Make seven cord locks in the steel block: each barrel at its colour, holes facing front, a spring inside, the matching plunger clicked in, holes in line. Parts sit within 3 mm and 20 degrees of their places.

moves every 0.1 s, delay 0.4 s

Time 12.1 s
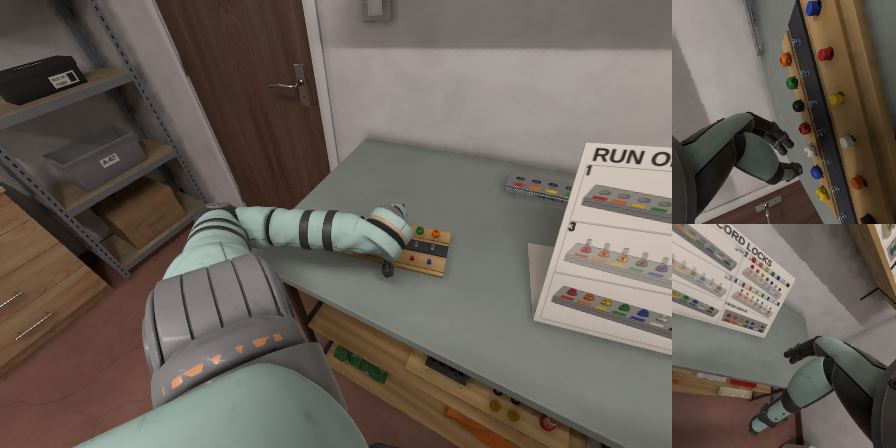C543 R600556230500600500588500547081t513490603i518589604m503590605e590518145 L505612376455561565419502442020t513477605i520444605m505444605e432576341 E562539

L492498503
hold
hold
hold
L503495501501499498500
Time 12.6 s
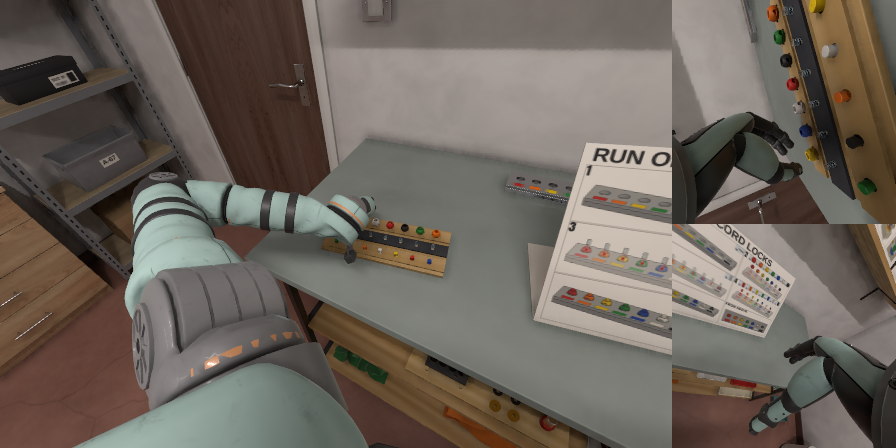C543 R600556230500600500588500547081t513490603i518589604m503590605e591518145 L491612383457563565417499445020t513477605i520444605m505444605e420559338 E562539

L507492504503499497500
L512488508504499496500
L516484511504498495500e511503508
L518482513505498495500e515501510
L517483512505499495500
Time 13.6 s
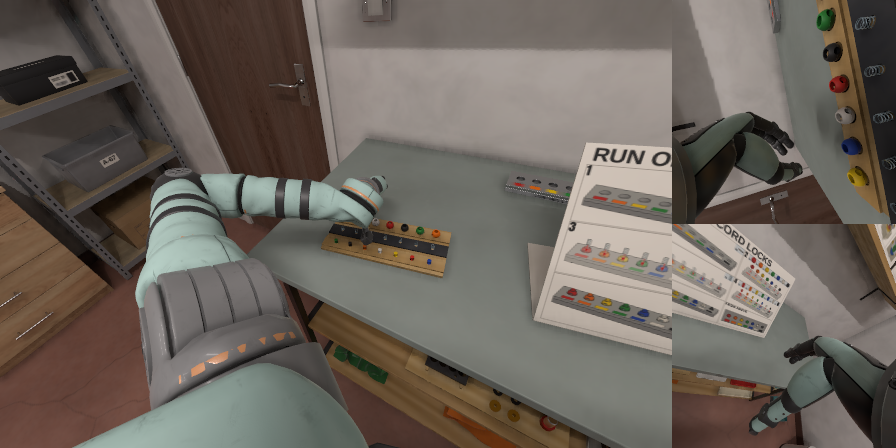C543 R600556230500600500588500547081t513490603i518589604m503590605e590518145 L500603391461561569419513442020t513477605i520444605m505444605e426561342 E562539

hold
hold
L500499497
L502499496499500500500
L505500494496502499500
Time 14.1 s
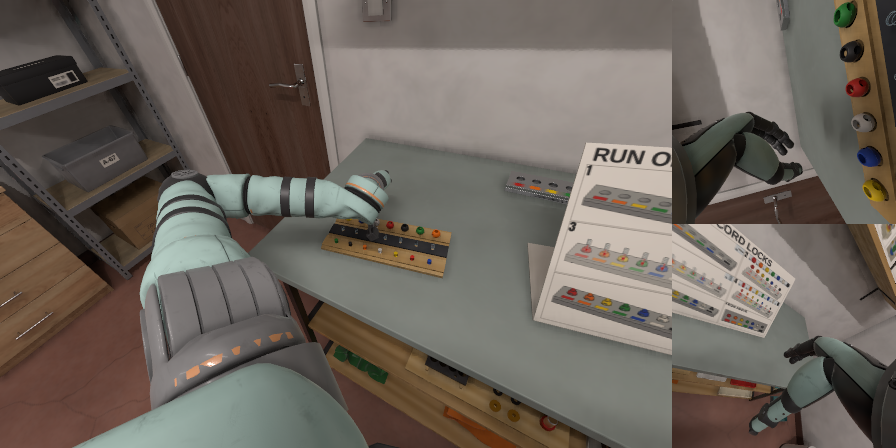C543 R600556230500600500588500547081t513490603i518589604m503590605e590518145 L502602392461560570420516442020t513477605i520444605m505444605e428563343 E562539

L507501492492504497500
L508500491488506496500
L509501490485507496500
L512502488484507496500
L514502487484508495500e503487503
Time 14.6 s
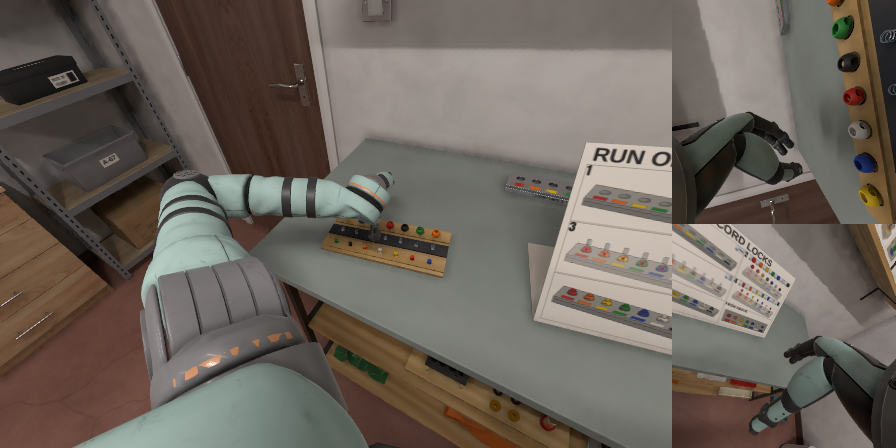C543 R600556230500600500588500547081t513490603i518589604m503590605e590518145 L505603390465565567419514443020t513477605i520444605m505444605e428562343 E562539

L516504485483508495500e503490503
L517505484483508495500e507493504
L516504485484507495500e507494504
L514506486484507495500
L512506489483508495500
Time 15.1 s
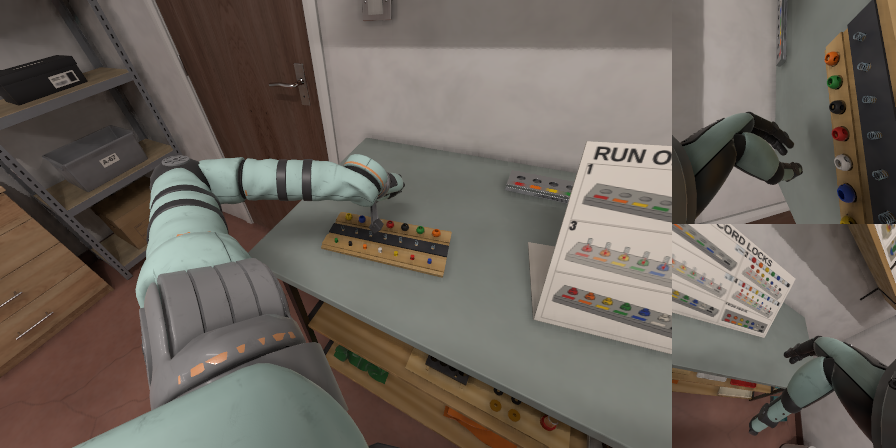C543 R600556230500600500588500547081t513490603i518589604m503590605e590518145 L511605384478583551413506451020t513477605i520444605m505444605e428556344 E562539

L509507491483508495500
L506506494484508495500
L503507498484507495500
L500506500486506496500
L499503500490505497500
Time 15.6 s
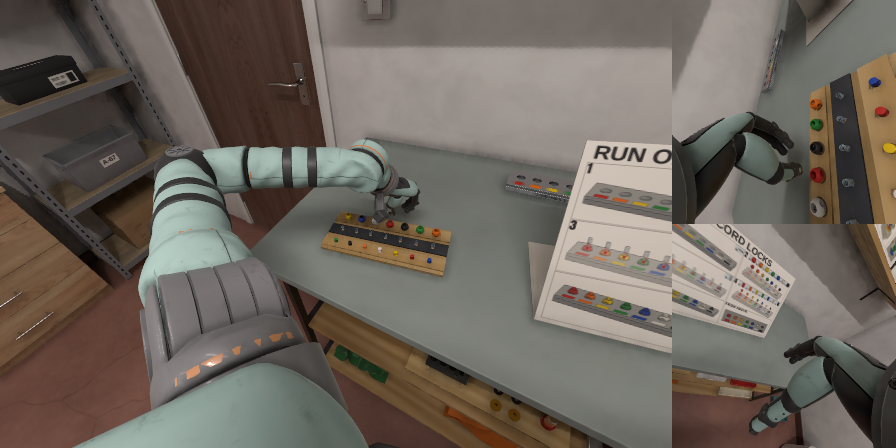C543 R600556230500600500588500547081t513490603i518589604m503590605e590518144 L520609376491597524407501463020t513477605i520444605m505444605e430553345 E562539

L500500499495503498500
L500499499
hold
hold
L499502498
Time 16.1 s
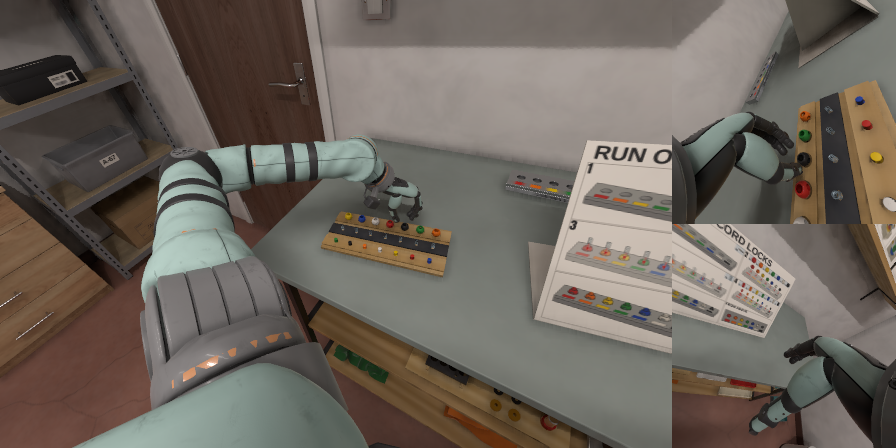C543 R600556230500600500588500547081t513490603i518589604m503590605e590518144 L522613375500600501403500474020t513477605i520444605m505444605e431554346 E562539

L499506497
L500508498
L500508498
L499507498
L499505499500500501500
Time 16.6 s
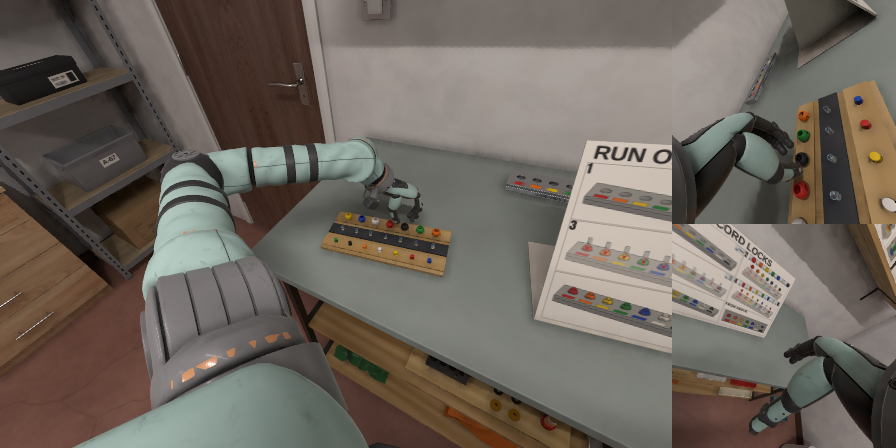C543 R600556230500600500588500547081t513490603i518589604m503590605e590518144 L522614375500600500403500474020t513477605i520444605m505444605e431556346 E562539

L499502499
hold
hold
hold
Lt500494500i500504501m500505500
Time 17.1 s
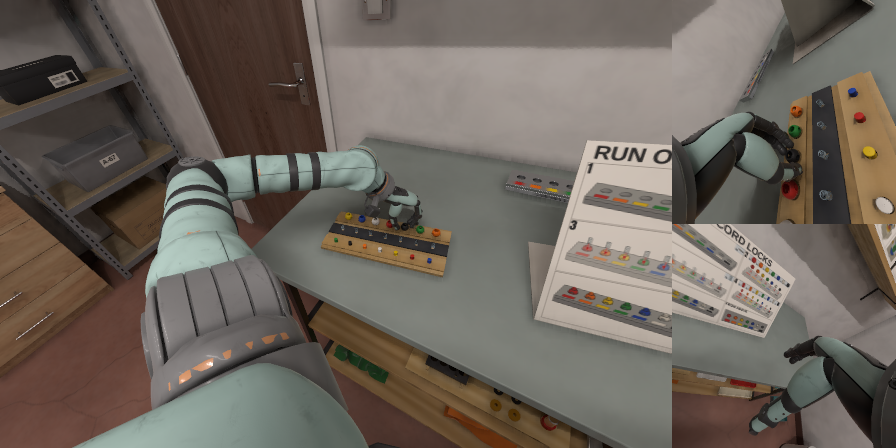C543 R600556230500600500588500547081t513490603i518589604m503590605e590518144 L522619375500600500403500475020t513477605i520444605m505444605e432559346 E562539

hold
Lt500494500i500505500m500506500
Lt500499500i500502500m500506500
Lt500498499i500503499m500501499
Lt500497499m500500499
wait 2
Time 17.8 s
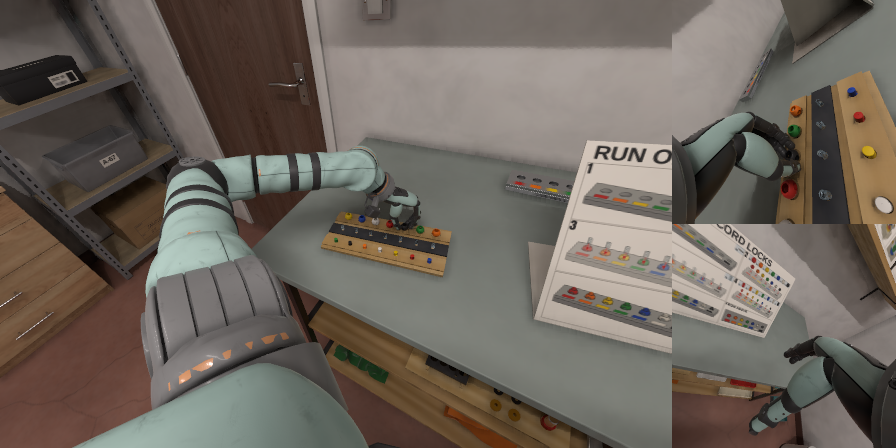C543 R600556230500600500588500547081t513490603i518589604m503590605e590518144 L522619375499600500403499475013t512473605i520447606m505449606e432559346 E562539

L500498499
L500496499
L499493499
L499489499
L499483502500499500500
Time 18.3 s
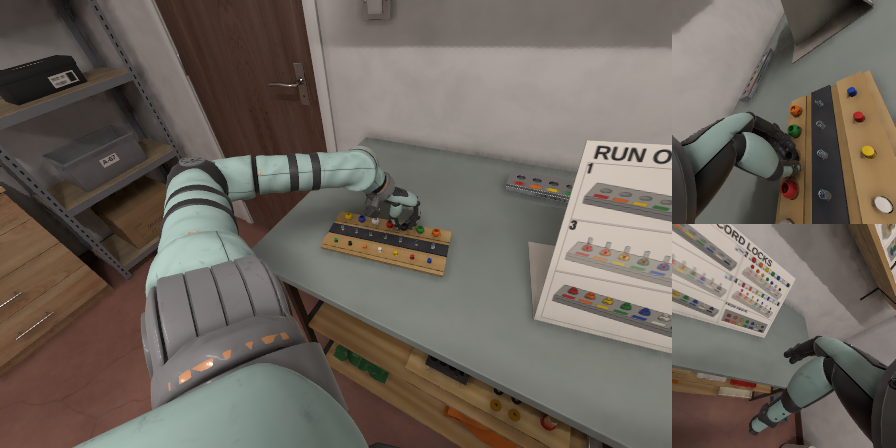C543 R600556230500600500588500547081t513490603i518589604m503590605e590518144 L522619374499600500403499475012t512474605i520448606m505449605e432559346 E562539

L499477508500497500500
L498477518500496500500
L497480530500495500500
L497484535500494499500
L497489532500493500500
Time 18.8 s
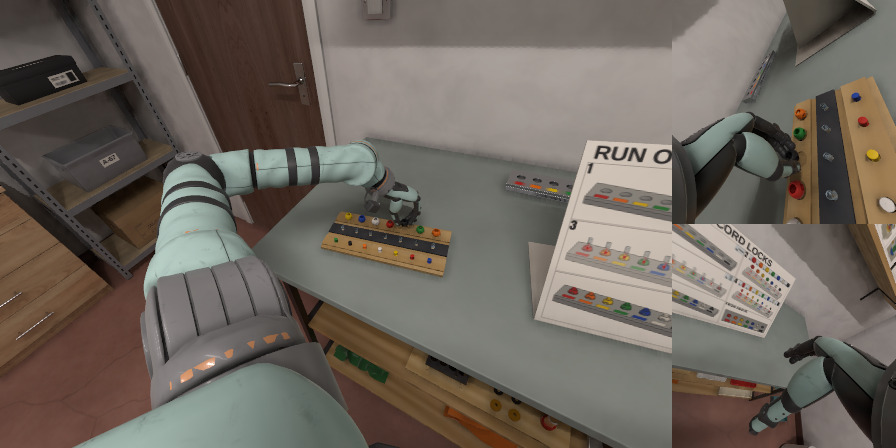C543 R600556230500600500588500547081t513490603i518589604m503590605e590518144 L522614376499600500404499473012t512474605i521448606m505449605e432554346 E562539

L497492525500494500500
L497494517501495500500
L498496509501496500500
hold
L499498499
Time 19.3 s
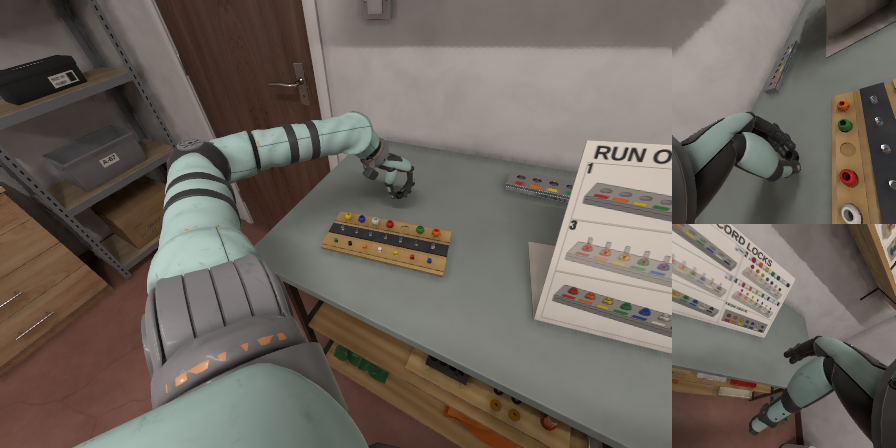C543 R600556230500600500588500547081t513490603i518589604m503590605e590518144 L520606390500600499407499464012t512474605i521448606m505449605e435552348 E562539

hold
hold
B500501497
B502503489
B504506477
B506510464
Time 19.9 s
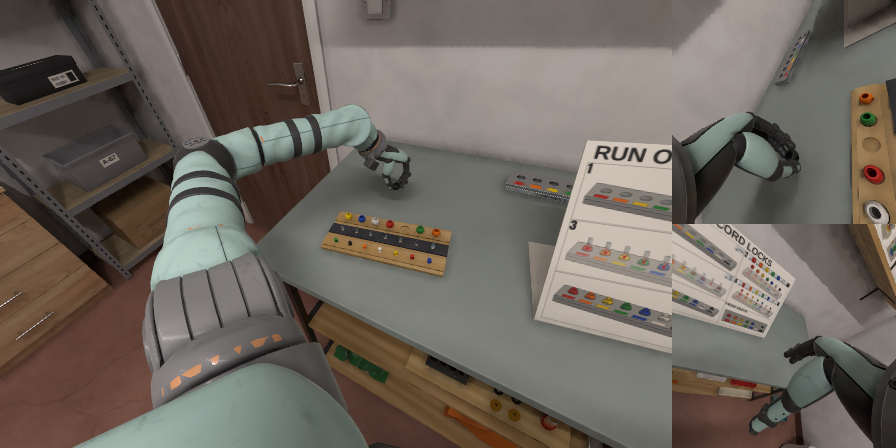C543 R600556230500600500588500547081t513490603i518589604m503590605e590518144 L520605396500600499409500459012t512474605i521448606m505449605e437552349 E562539

B508513453
B509515444
B511517436
B512519430
B512520426
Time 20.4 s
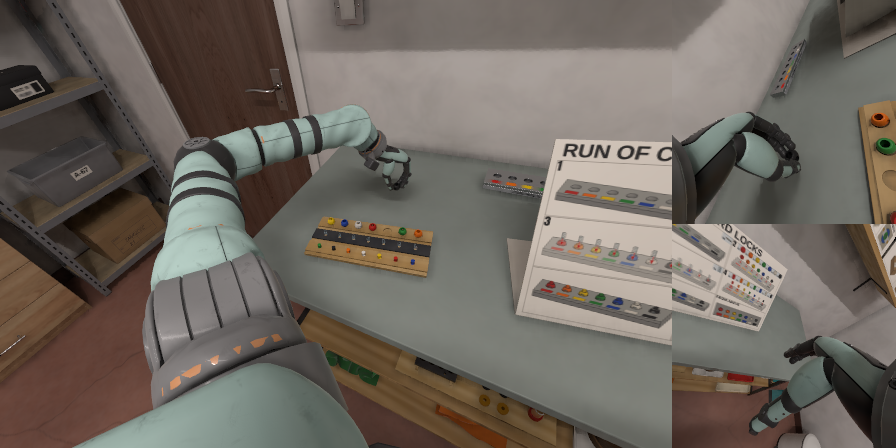C543 R600556230500600500588500547081t513490603i518589604m503590605e590518145 L520605396500600499409500459012t512474605i521448606m505449605e437553349 E562539

B513520425
B513520425
B512519427
B512518432
B511517439
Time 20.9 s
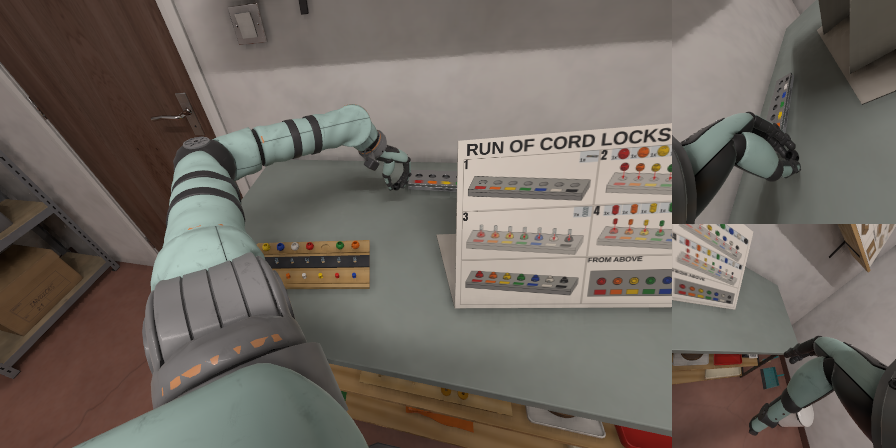C543 R600556230500600500588500547081t513490603i518589604m503590605e590518144 L520605396500600499409500459012t512474605i521448606m505449605e437552349 E562539

B509515448
B507511458
B505508468
B503505481
B501502493
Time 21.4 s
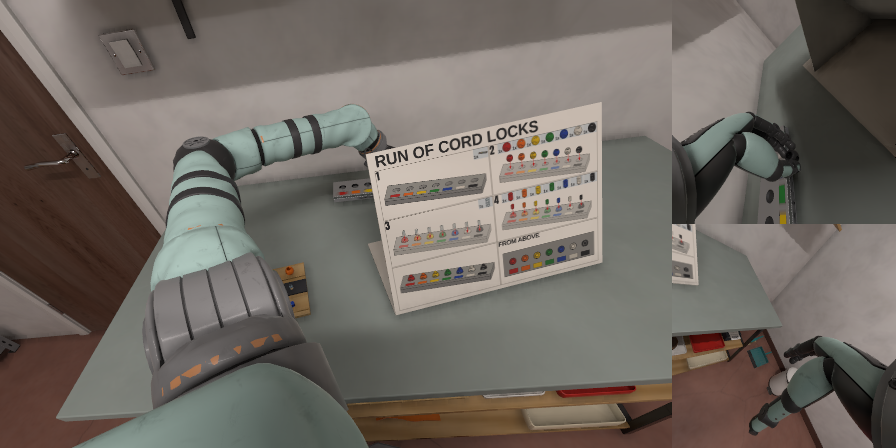C543 R600556230500600500588500548081t513490603i518589604m503590605e590518144 L520605396500600499409499459012t512474605i521448606m505449605e437552348 E562539

hold
hold
hold
hold
hold
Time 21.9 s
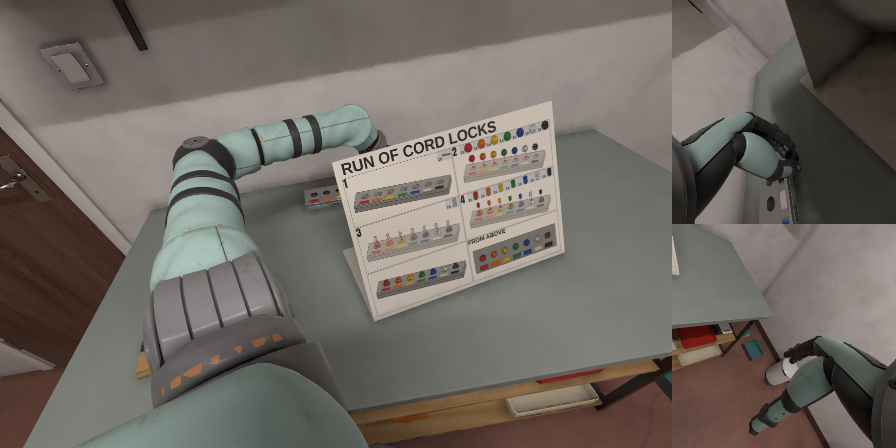C543 R600556230500600500588500547081t513490603i518589604m503590605e590518144 L520605396500600499409500459012t512474605i521448606m505449605e437552348 E562539

hold
hold
L499498502
L499499507500499500500
L498500513500495500500
L498501519500491500500
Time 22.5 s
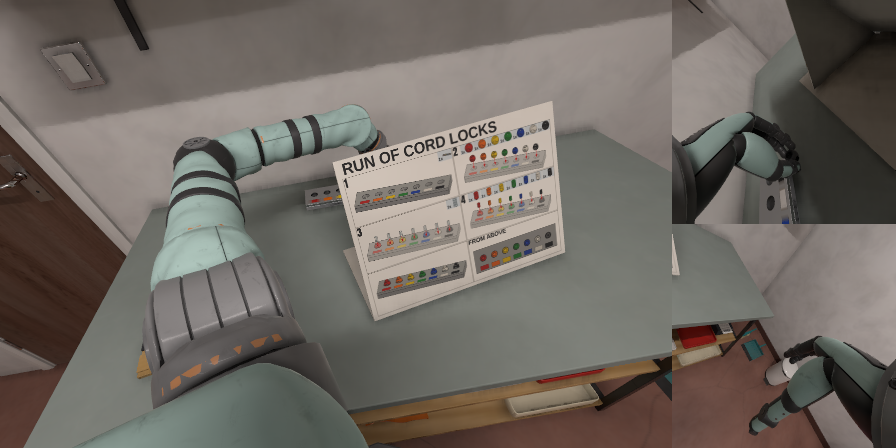C543 R600556230500600500588500547081t513490603i518589604m503590605e590518144 L520605396500600499409500459012t512474605i521448606m505449605e437552348 E562539

L498502525501487500500
L497503530501483500500
L497503532501482500500
L497504531501482500500
L497504526502482500500
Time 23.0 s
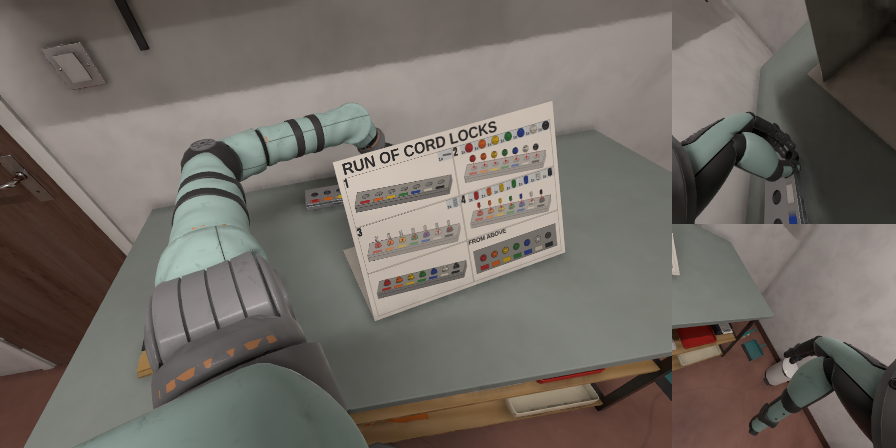C543 R600556230500600500588500547081t513490603i518589604m503590605e590518144 L519606403500600499413499450012t512474605i521448606m505449605e441555350 E562539

L498505519502482500500
L499506510501484500500
L499506503501488500500
L499503499501494500500
L500499498501498500500
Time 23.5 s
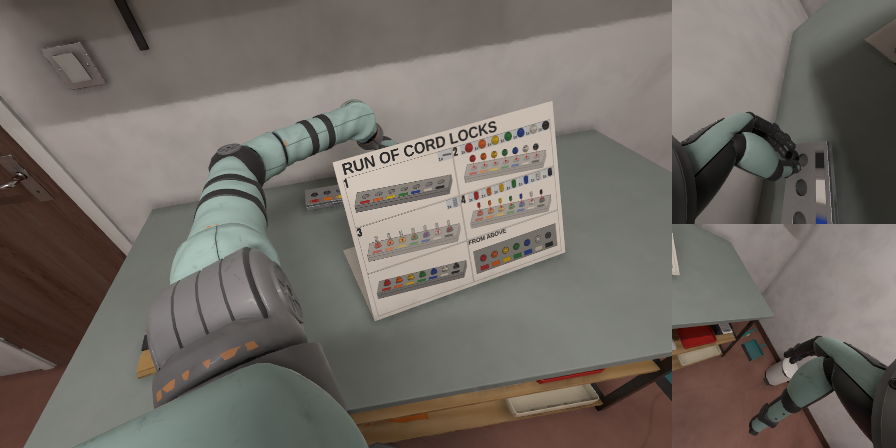C543 R600556230500600500588500547081t513490603i518589604m503590605e590518144 L518609420500600499434499425012t512474605i521448606m505449605e449559352 E562539

hold
L499498499
L499497499
L499494499
L500491498500501500500
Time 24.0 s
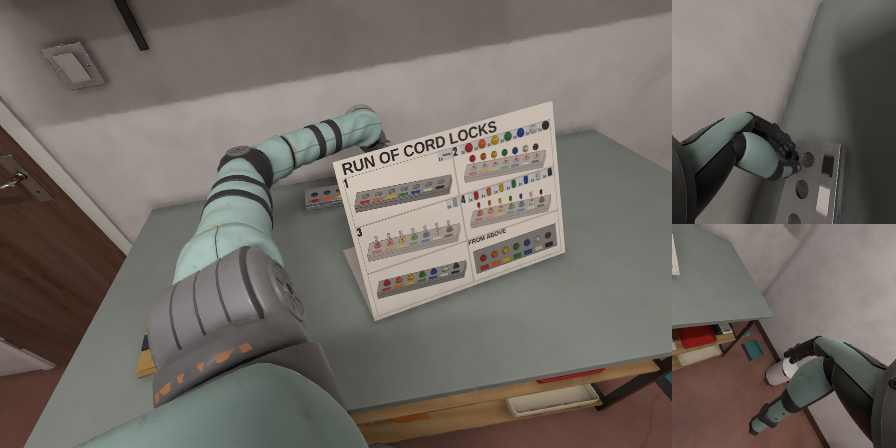C543 R600556230500600500588500547081t513490603i518589604m503590605e590518144 L517612422500600500446500416012t512474605i521448606m505449605e450560353 E562539

L502493494
L503497492
L502502494
L500505497
L499504498
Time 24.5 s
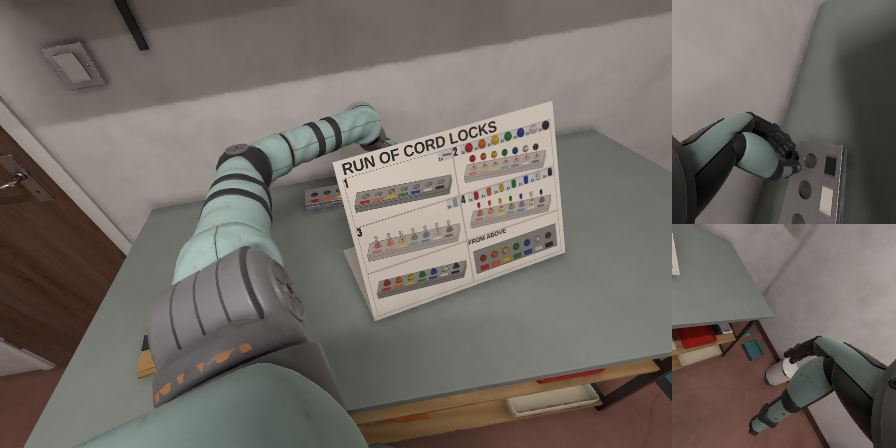C543 R600556230500600500588500547081t513490603i518589604m503590605e590518144 L518610421500600500445500416012t512474605i521448606m505449605e450559353 E562539

hold
hold
hold
hold
L500502499
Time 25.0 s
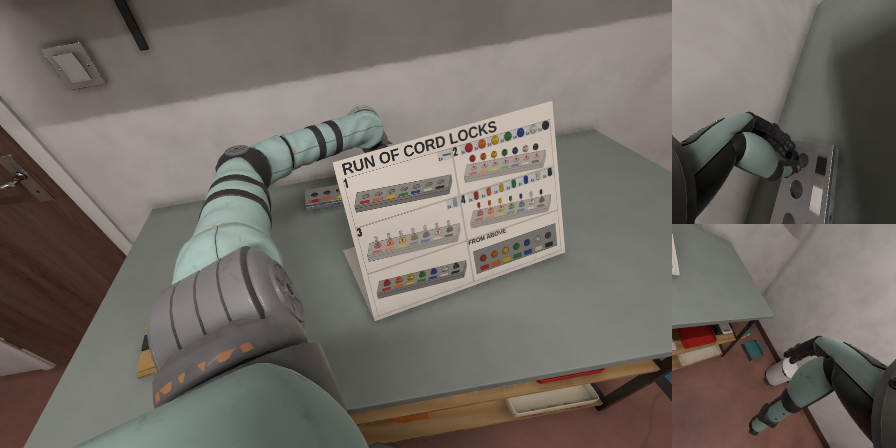C543 R600556230500600500588500547081t513490603i518589604m503590605e590518144 L518612420500600500445500416012t512474605i521448606m505449605e449560352 E562539

L501506499500501500500
L500508499
L499507499
L499503498500500499500
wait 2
L500498499
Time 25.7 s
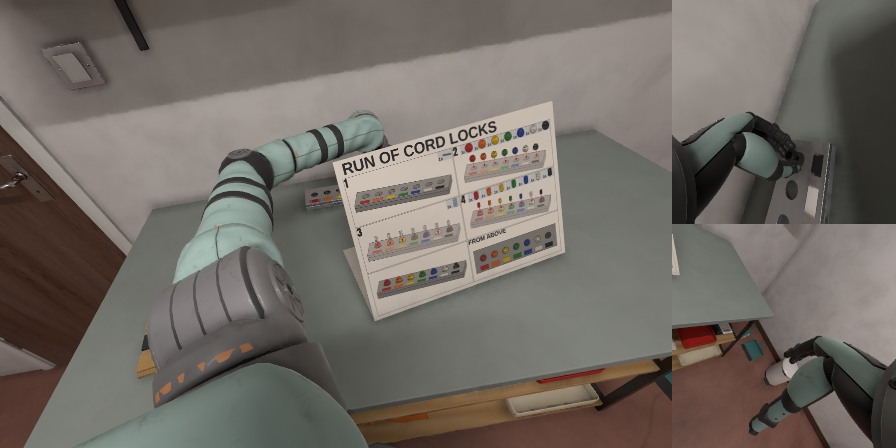C543 R600556230500600500588500547081t513490603i518589604m503590605e590518144 L519616420500600500445500417012t512474605i521448606m505449605e450562352 E562539

hold
Lt500499500i500501500
Lt500501500i500499500m500499500
Lt500502500i500498500m500498500
Lt500502500i500498500m500497500
Lt500503500i500497500m500497500
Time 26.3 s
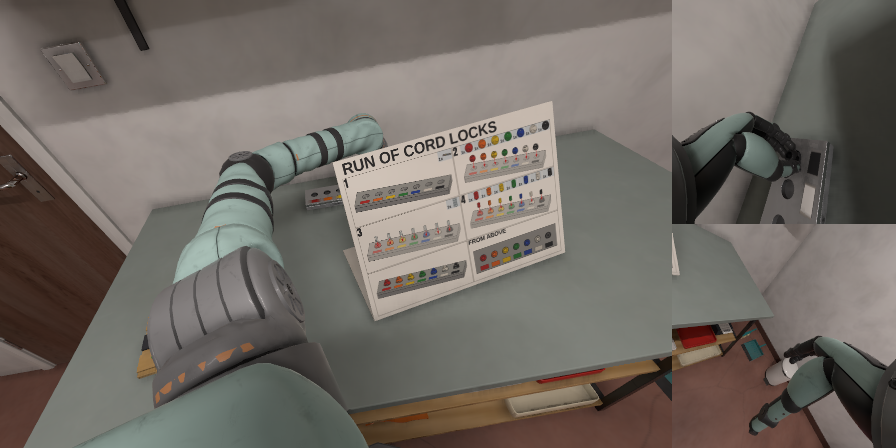C543 R600556230500600500588500547081t513490603i518589604m503590605e590518144 L519617420501600500445500417012t512473605i521448606m505449605e450562352 E562539

Lt500504500i500497500m500497500
Lt500504500
Lt500504500
hold
hold
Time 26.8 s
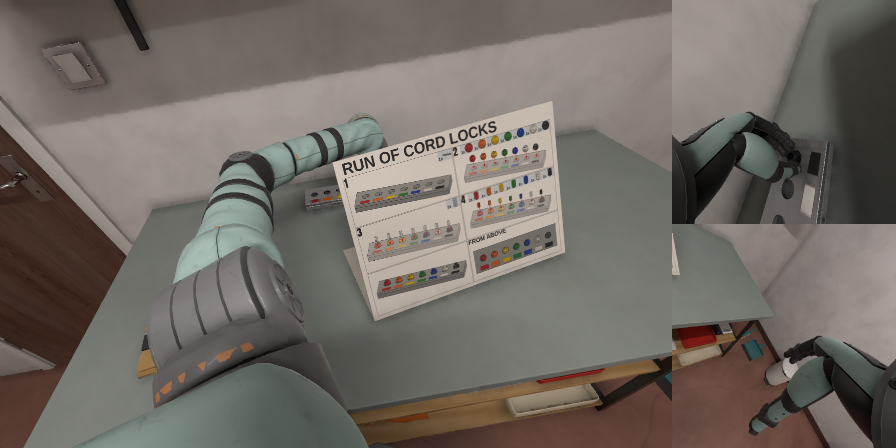C543 R600556230500600500588500547081t513490603i518589604m503590605e590518144 L519617420501600500445500417018t512476605i521445606m506446605e450562352 E562539

L500494498
L499488498500501500500t500499500
L497482498500505500500t501498500
L494478498500510500500i500501500
L489478497500512500500t501498500
L485481496500512500500i499501500
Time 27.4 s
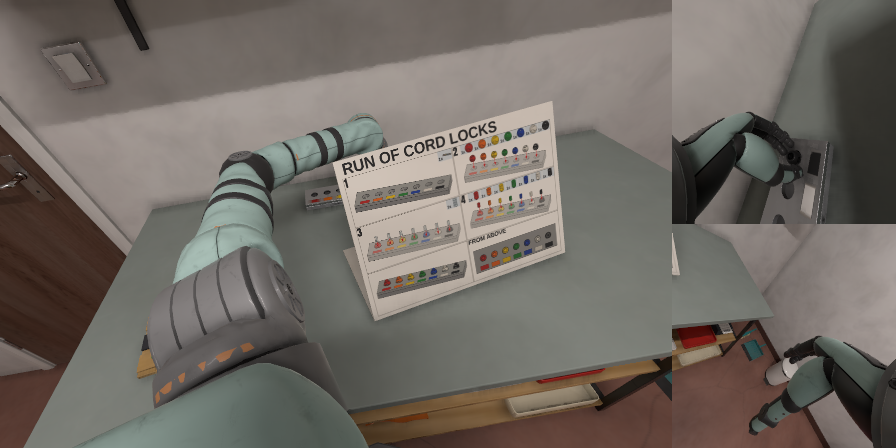C543 R600556230500600500588500547081t513490603i518589604m503590605e590518144 L519615419501600500445500417024t512480605i521443606m506445605e449561352 E562539

L486487496500510500500
L490492497500508500500
L495495498
L498497498
hold
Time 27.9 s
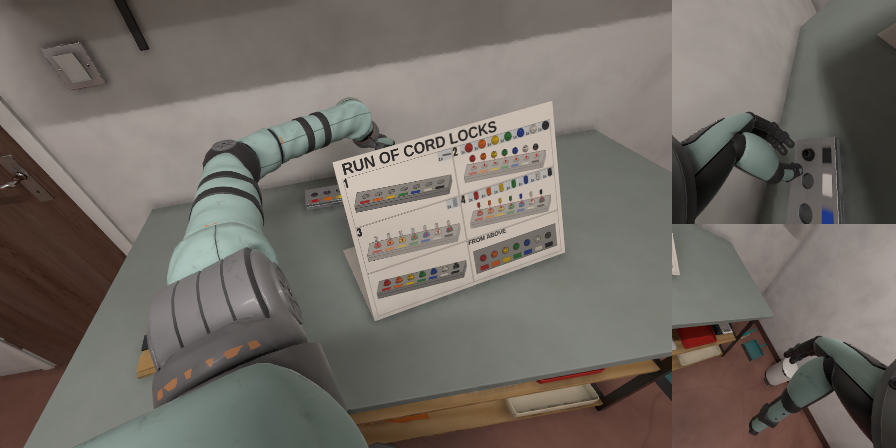C543 R600556230500600500588500547081t513490603i518589604m503590605e590518144 L514606419500600500431500427021t513478605i520444606m506445605e445556352 E562539

hold
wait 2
B500499503
B498497511
B496494523
B495490535
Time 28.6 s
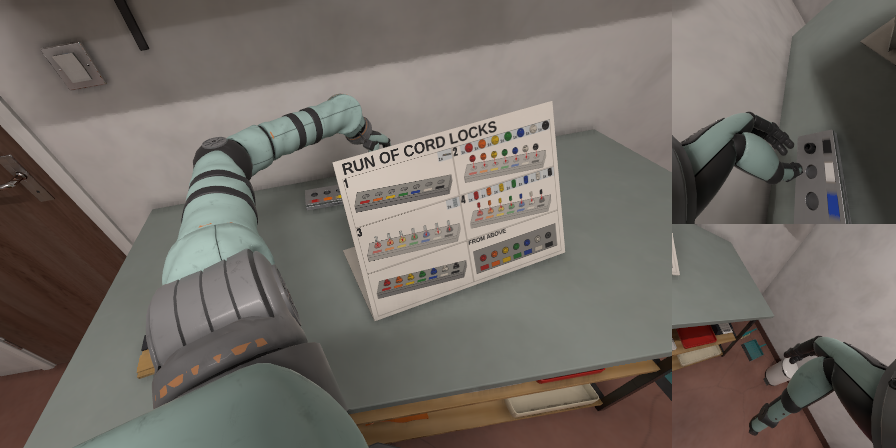C543 R600556230500600500588500547081t513490603i518589604m503590605e590518144 L512605418500600500426500432020t513477605i520444606m506445605e443554351 E562539

B493487546
B492484556
B491482564
B490480569
B489479573
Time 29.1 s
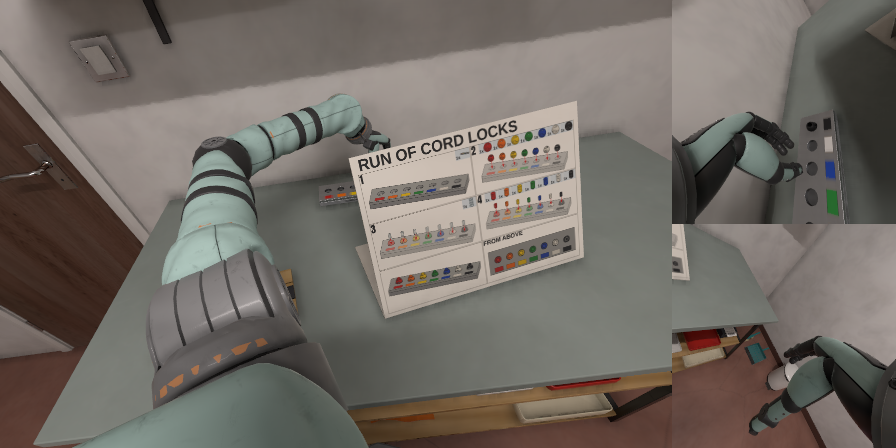C543 R600555230500600500588500548081t513490603i518589604m503590605e590518143 L512605418500600499426500432020t513477605i520444606m506445605e443554350 E562539

B489479576
B490479575
B490479573
B490480568
B491483561
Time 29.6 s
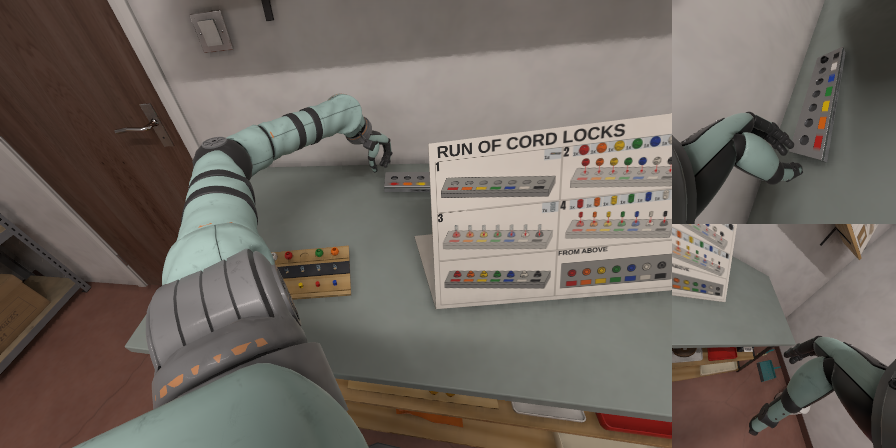C543 R600556230500600500588500547081t513490603i518589604m503590605e592518146 L512605418500600500426500432020t513477605i520444606m506445605e439554348 E562539

B492485553
B494488544
B495491533
B497494520
B499498508
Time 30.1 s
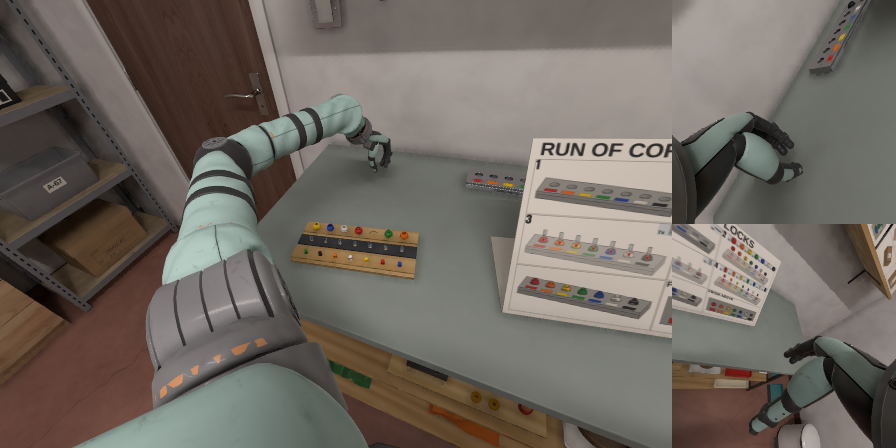C543 R600556230500600500588500547081t513490603i518589604m503590605e590518145 L512605418500600500426500432020t513477605i520444606m506445605e443555351 E562539

hold
hold
hold
hold
hold
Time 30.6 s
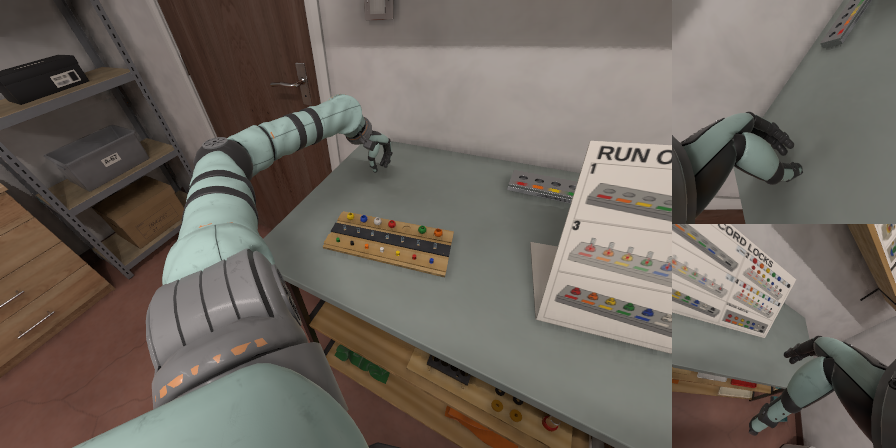C543 R600556230500600500588500547081t513490603i518589604m503590605e590518145 L512605418500600500426500432020t513477605i520444606m506445605e443555352 E562539

hold
hold
hold
L498498493
L497499486500501500500
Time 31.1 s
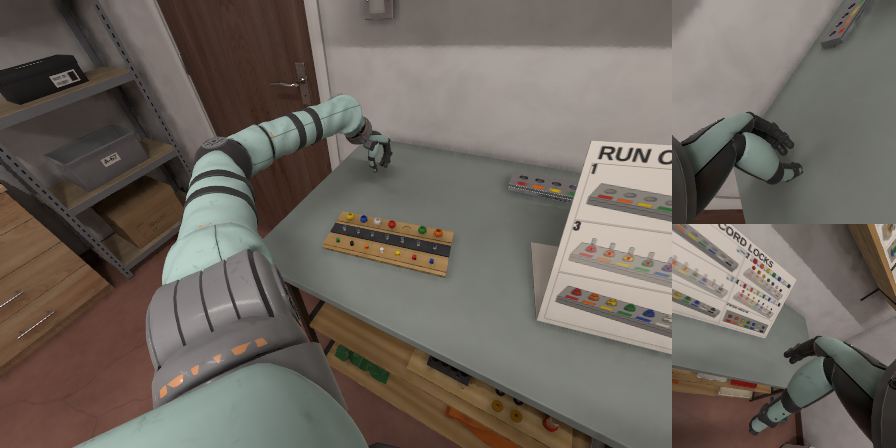C543 R600556230500600500588500547081t513490603i518589604m503590605e590518144 L512605418500600500426500432020t513477605i520444606m506445605e443554351 E562539

L496500477500505500500
L495501470500509500500
L493502462500513500500
L493504455500517500500
L492505452499518500500
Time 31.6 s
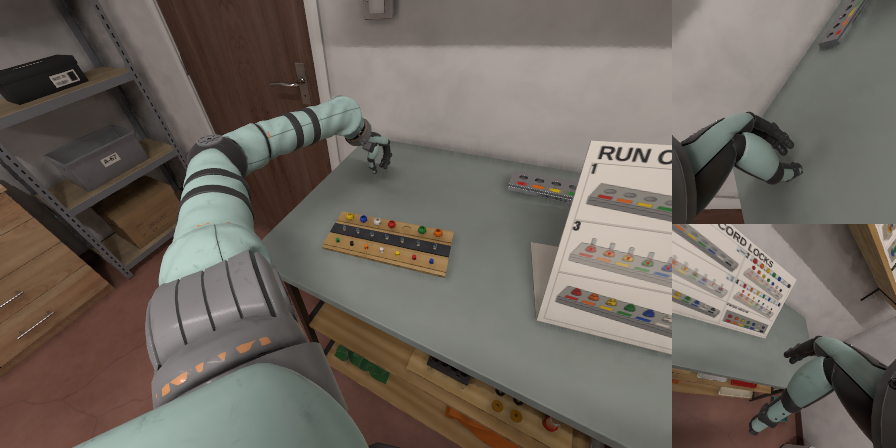C543 R600556230500600500588500547081t513490603i518589604m503590605e590518144 L511605415500600500426500433020t513477605i520444606m506445605e441552350 E562539

L492504453499518500500
L493505460499518500500
L494508468499518500500
L496510481499516500500
L499510492500512500500
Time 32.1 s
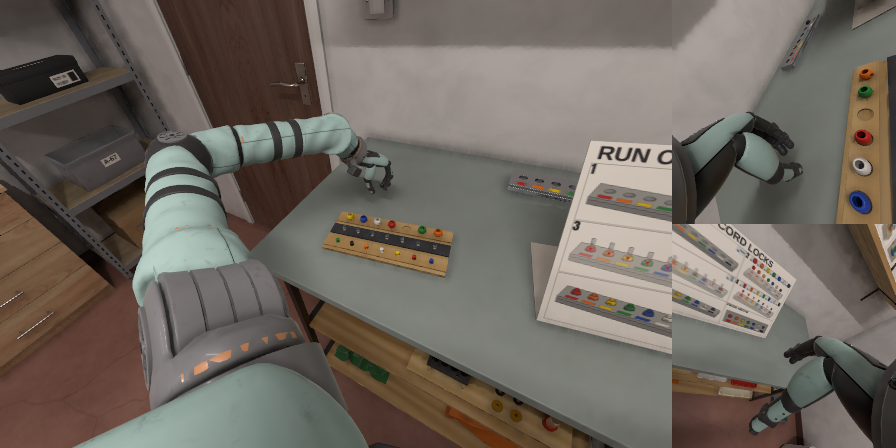C543 R600556230500600500588500547081t513490603i518589604m503590605e590518144 L509608395500600501411500454020t513477605i520444606m506445605e429548344 E562539

L500505497500507500500
hold
L499498499
hold
hold
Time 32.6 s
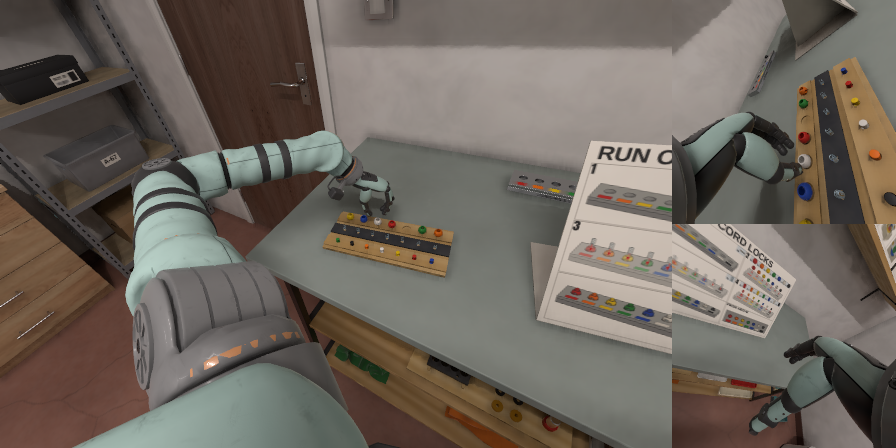C543 R600556230500600500588500547081t513490603i518589604m503590605e590518144 L507613381500600501401500483020t513477605i520444606m506445605e423556340 E562539

hold
hold
L499498499
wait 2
L500502499
L500505499
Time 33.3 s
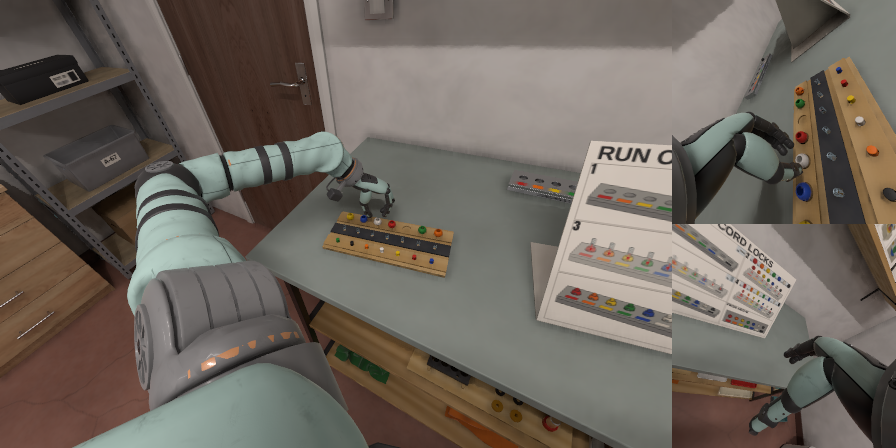C543 R600556230500600500588500547081t513490603i518589604m503590605e590518144 L506613381500600500401500484020t513477605i520444606m506445605e423557340 E562539

L499507498
L499508498500499500500
L499507499
L500505499
L500502499
hold
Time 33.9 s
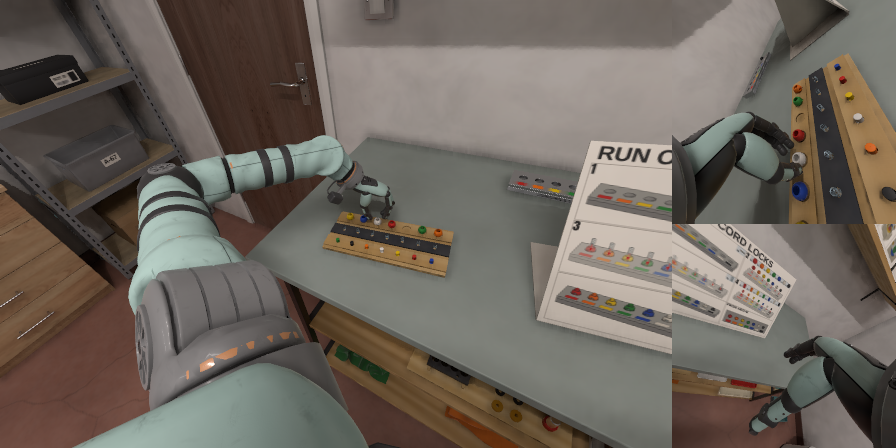C543 R600556230500600500588500547081t513490603i518589604m503590605e590518144 L506616381500600500401500484020t513477605i520444606m506445605e423558340 E562539

hold
hold
Lt500494500i500506500m500505500
hold
Lt500494500i500507500m500505500
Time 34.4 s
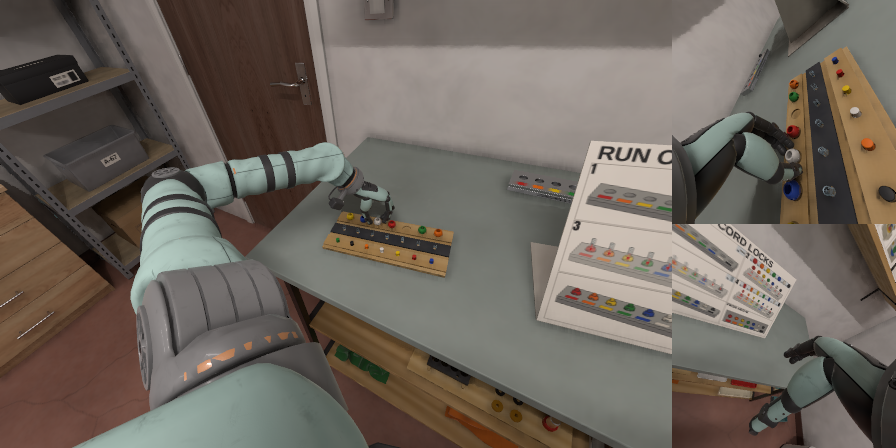C543 R600556230500600500588500547081t513490603i518589604m503590605e590518144 L506619381500600500401500483020t513477605i520444606m506445605e423560340 E562539

Lt500498499i500502499m500501499
hold
Lt500497499
hold
L499496499
L499491499
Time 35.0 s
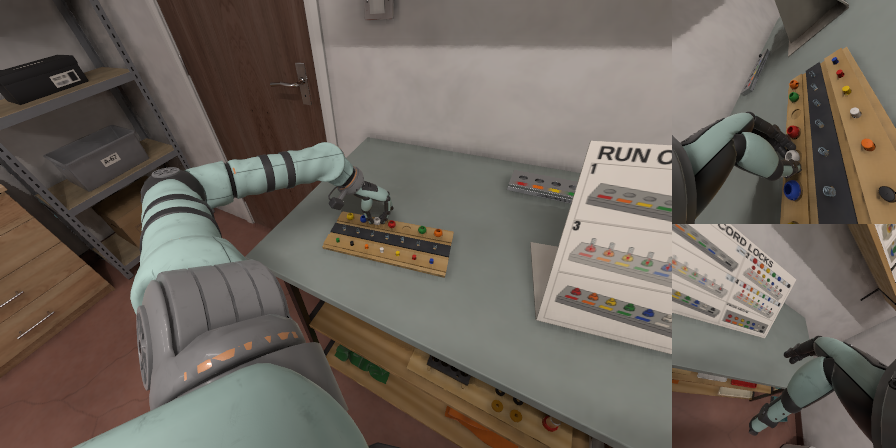C543 R600556230500600500588500547081t513490603i518589604m503590605e590518144 L506619381500600500401500483013t513474605i520449606m506448605e423560341 E562539

L500486498
L501480504500501500500
L501474516500504500500
L502475526500505500500
L503481532500505500500
